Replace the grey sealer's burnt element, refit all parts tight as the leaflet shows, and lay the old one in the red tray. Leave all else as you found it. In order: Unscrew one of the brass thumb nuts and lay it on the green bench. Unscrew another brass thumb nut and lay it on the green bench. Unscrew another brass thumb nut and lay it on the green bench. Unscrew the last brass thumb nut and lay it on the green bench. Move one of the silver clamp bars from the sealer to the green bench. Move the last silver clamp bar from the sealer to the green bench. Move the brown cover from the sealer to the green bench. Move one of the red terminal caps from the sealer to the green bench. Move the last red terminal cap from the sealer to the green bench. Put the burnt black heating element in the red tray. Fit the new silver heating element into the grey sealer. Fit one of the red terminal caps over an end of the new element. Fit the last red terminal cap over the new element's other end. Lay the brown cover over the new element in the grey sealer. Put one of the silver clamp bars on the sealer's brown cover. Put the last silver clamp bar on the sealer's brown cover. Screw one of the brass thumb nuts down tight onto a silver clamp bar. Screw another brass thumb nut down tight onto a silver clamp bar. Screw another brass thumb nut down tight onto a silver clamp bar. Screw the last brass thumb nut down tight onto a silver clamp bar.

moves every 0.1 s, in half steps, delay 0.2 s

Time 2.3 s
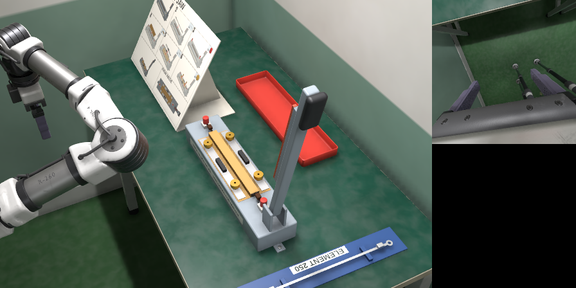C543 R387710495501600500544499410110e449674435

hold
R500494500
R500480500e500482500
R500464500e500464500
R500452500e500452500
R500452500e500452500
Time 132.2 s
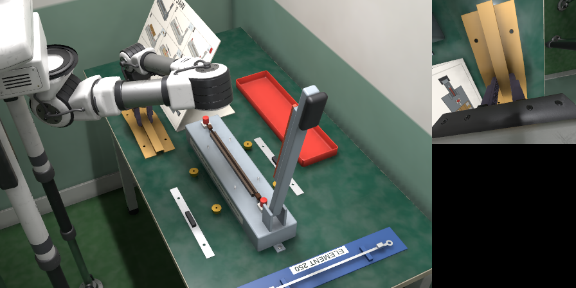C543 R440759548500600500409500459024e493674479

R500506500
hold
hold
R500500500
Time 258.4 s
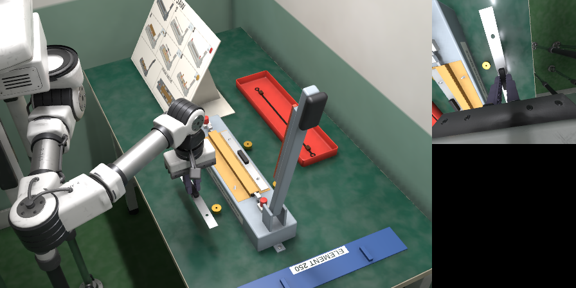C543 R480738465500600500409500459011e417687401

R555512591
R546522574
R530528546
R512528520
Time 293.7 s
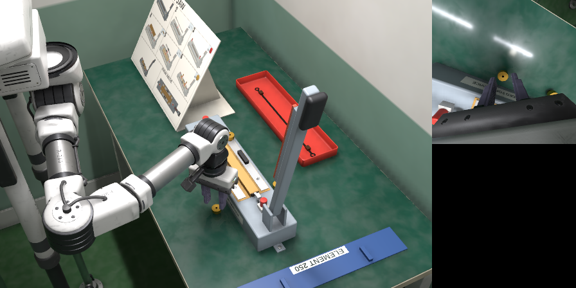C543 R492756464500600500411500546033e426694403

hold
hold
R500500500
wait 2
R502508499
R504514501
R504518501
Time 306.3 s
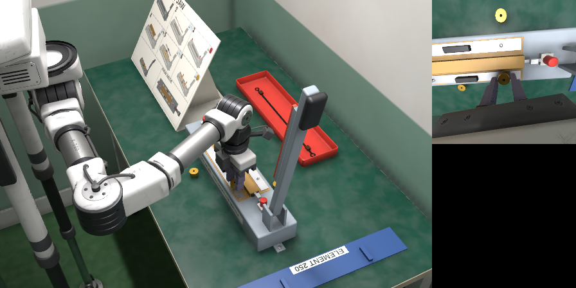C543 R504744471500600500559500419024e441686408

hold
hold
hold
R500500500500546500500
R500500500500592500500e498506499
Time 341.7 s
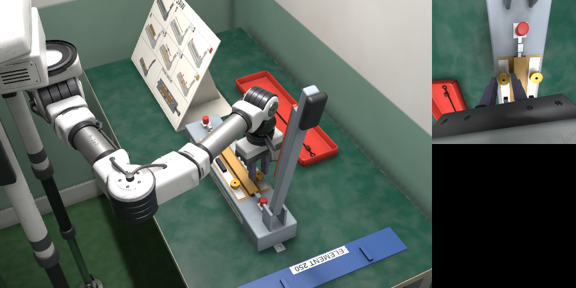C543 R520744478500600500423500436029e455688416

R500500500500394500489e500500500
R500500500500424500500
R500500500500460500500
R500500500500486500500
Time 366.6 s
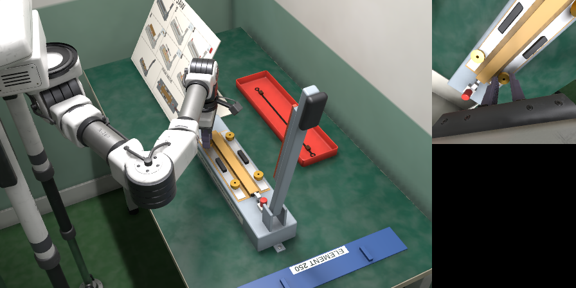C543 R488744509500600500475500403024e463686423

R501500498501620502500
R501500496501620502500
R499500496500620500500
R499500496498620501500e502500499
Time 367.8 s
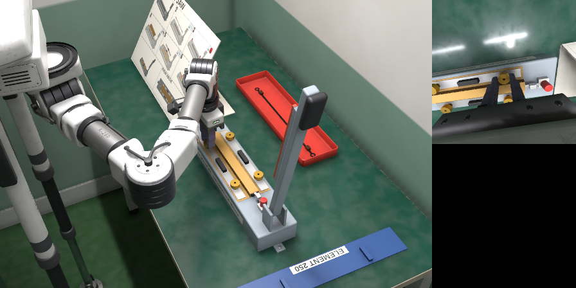C543 R488744509501600500463500593024e463686422

R495500497501618502500
R495500497501618502500
R496500499502620501500e497506497
R496500499502620501500
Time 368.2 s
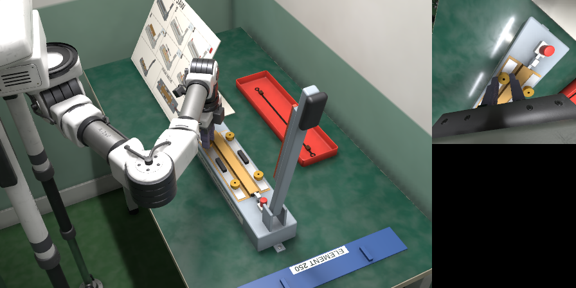C543 R488744509501600499544500590024e464685423

R496500499502620501500
R498500499502612501510
R498500499501578502505
R498500499500540500500
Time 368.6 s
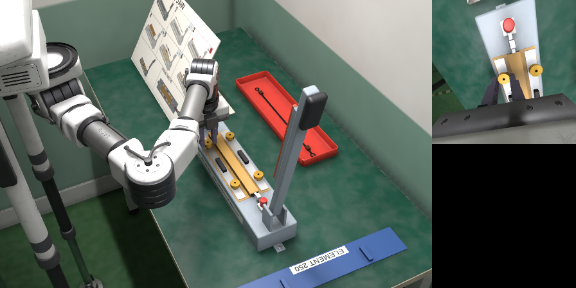C543 R488744508500600500596500527024e463685422

R498500501500514500500
hold
hold
hold
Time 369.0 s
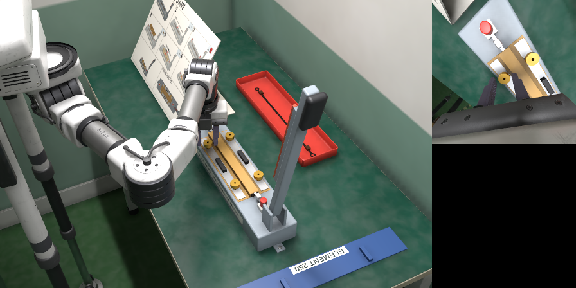C543 R488744508500600500600500500030e463685422

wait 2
R500500500500454500500e502506499
R500500500500408500500
R500502500500382500500
R500502500500380500500
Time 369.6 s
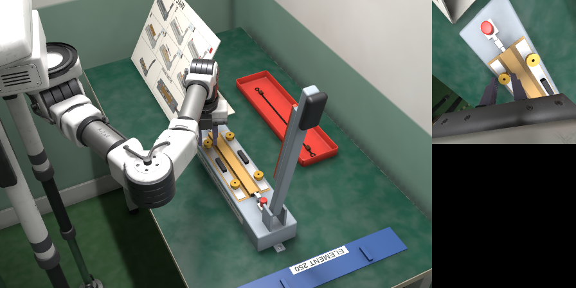C543 R488744509500600500599500510029e463685422

R500500500500380500500e499506498
R500500500500382500500
R500500500500382500500
R500500500501380498500
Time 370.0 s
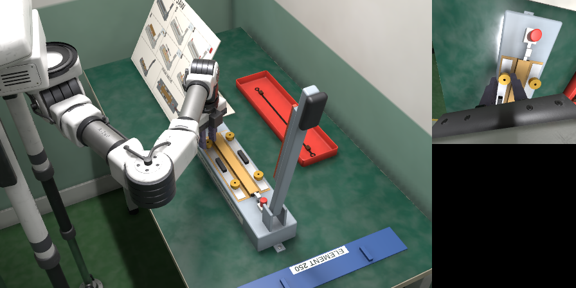C543 R488744509500600500560500580029e463686422

R500500500501380498500
R500500500500380500500e499504498
R500500500500380500500
R500500500500380500500
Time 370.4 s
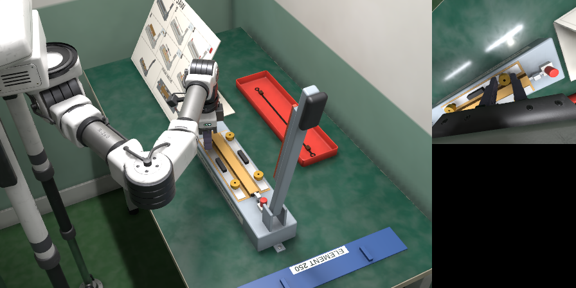C543 R488744509500600500481500598029e463686422

R499500498500382500500
R500500500500382500500
R500500500500380500500e500508500
R500500500502380499500
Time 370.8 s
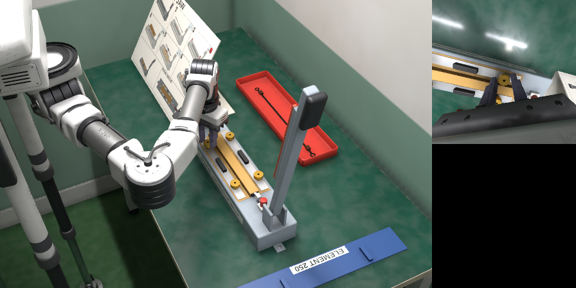C543 R488744508500600500414500551029e463686422

R500500500502380499500
R500500500499382498500
R500500500499382498500
R500500500500380500500e499502498
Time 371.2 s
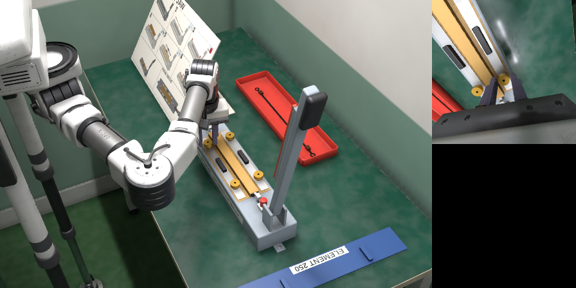C543 R488744508500600500404500471029e463687422

R500500500500380500500
R500500500500380500500
R500500500500380500500
R500500500500380500500e500504500
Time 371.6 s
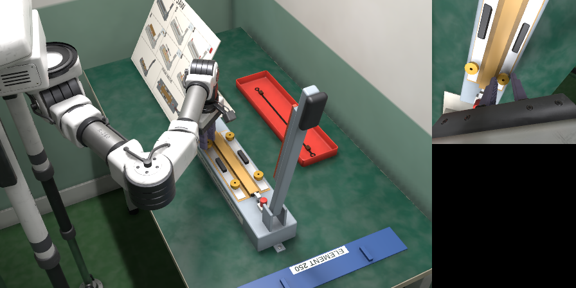C543 R488744508500600500458500409029e463686422

R500500500500382500500
R500500500500382500500
R500500500500380500500
R500500500499386498487
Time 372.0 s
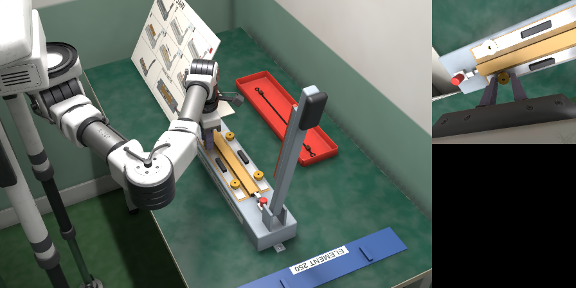C543 R488744508500600500539500408029e463686422

R500500500499422498500
R500500500500460500500e501506502
R500500500500486500500
hold
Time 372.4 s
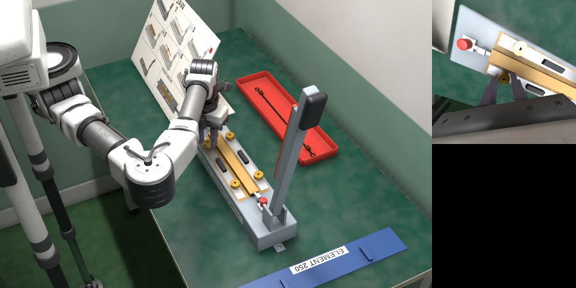C543 R488744509500600500591500458029e463685422

hold
hold
R500500500500500500493
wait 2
R500500500500544500500
R500500500500588500500
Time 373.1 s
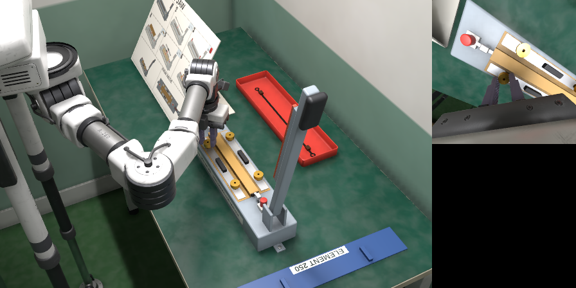C543 R488744508500600500593500464022e463686422

R500500500501610502500
R500500500501612502500e499502498
R500500500500612500500
R500500500500612500500
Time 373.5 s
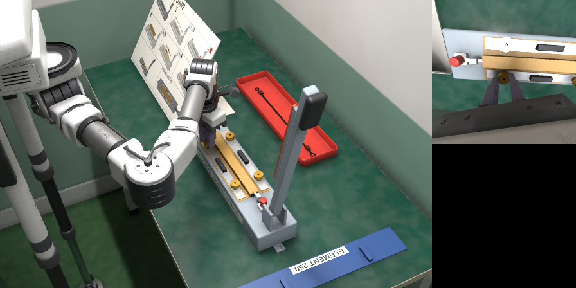C543 R488744509500600500558500419022e463686422

R502500499500612500500e499504498
R502500499500614500500
R501500498500614500500
R501500498500612500500
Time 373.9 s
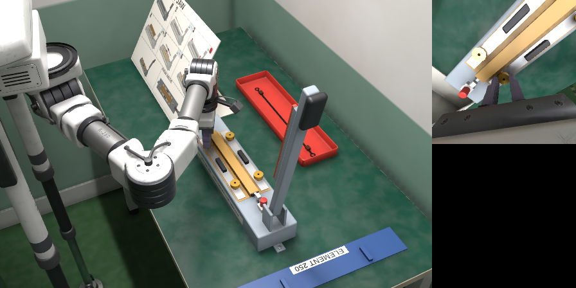C543 R487744509500600500484500401022e463686423

R501500498500612500500e499502496
R501500496500612500500
R501500496500614500500
R501500496500614500500
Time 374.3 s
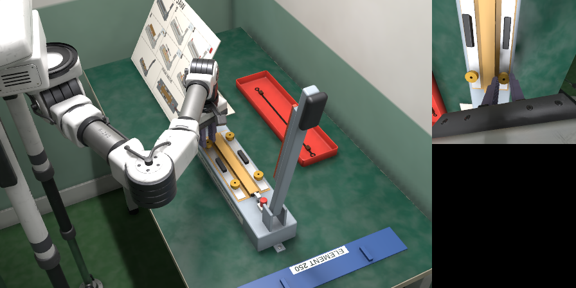C543 R488744509500600500418500442022e464686423

R499500496500612500500e499502496
R498500494501612502500
R498500494499612502500
R498500494499612502500e499502498
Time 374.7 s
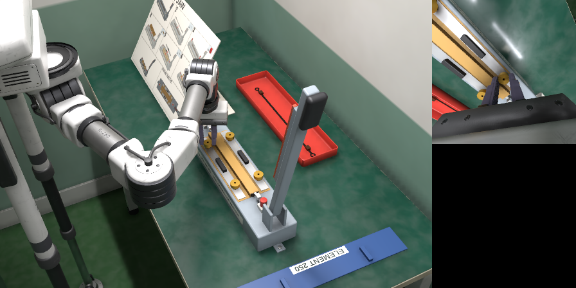C543 R488744509501600500401501517022e463686423

R496500495499612502500
R496500495501614502500
R496500495501614504500
R495500497501612504500e499504498
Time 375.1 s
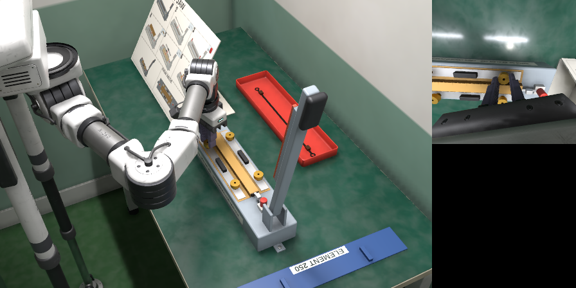C543 R488744509501600500443501582022e463686423

R495500497501612504500
R495500497501612502500
R495500497501612502500e499504496
R495500497501612502500
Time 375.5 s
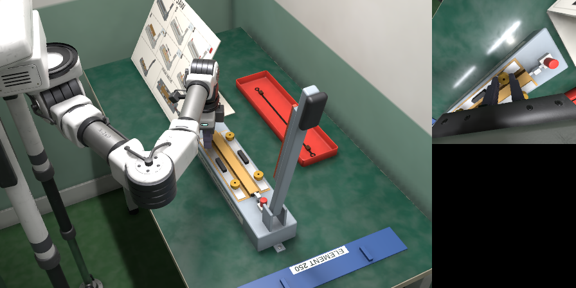C543 R488744509501600500518500598022e464686423

R496500499501614502500
R496500499501614502500e499502498
R496500499501614502500
R496500499501608502500
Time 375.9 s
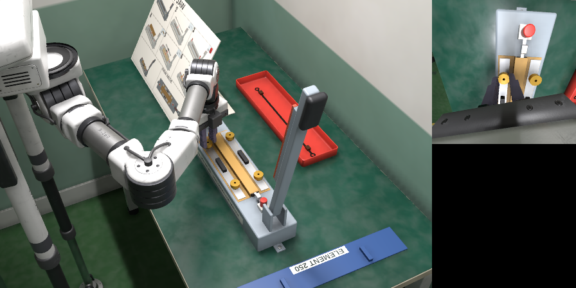C543 R488744508501600500582500557022e463686422

R498500501501572502500
R498500501
R500500500500496500500
hold
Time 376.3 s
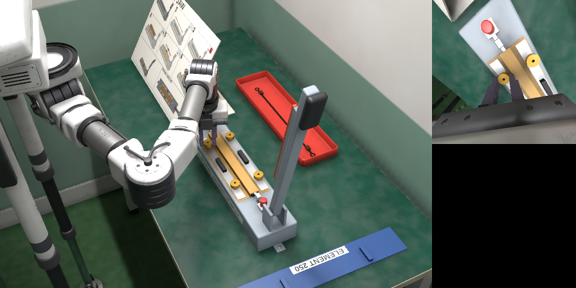C543 R488744508501600499600499503022e463685422

hold
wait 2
R500500500500504500500
R500500500500512500500
R500500500500512500504
